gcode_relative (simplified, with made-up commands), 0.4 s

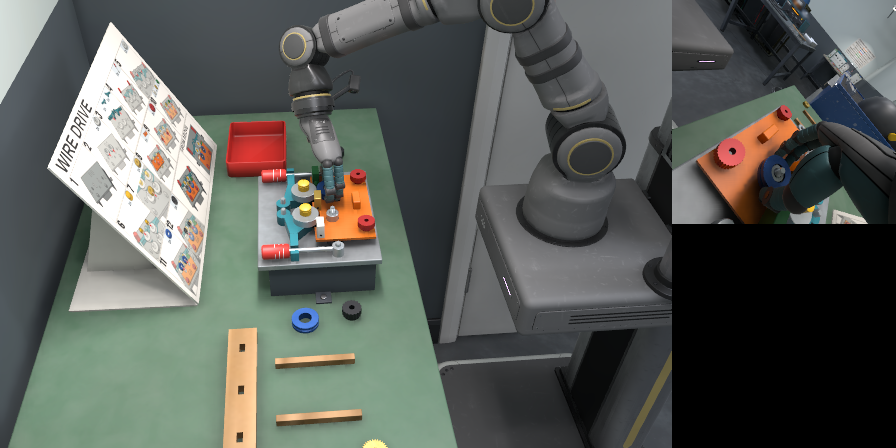R 448 -16 923, 0 0 -100, -14 99 0, 34, tips 13 16 104, 20 62 105, 5 62 105. Base. Camera 507 832 1583, -6 -75 -66, -100 8 0

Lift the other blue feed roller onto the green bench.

G91 G1 X-1.9 Y-11.4 Z34.8 A-0.1 B0.0 C-5.6 S18.1
M100 (thumb) -0.7 4.3 -1.3
M100 (index) 0.1 -2.9 -0.2
M100 (middle) -0.3 -3.0 -1.1
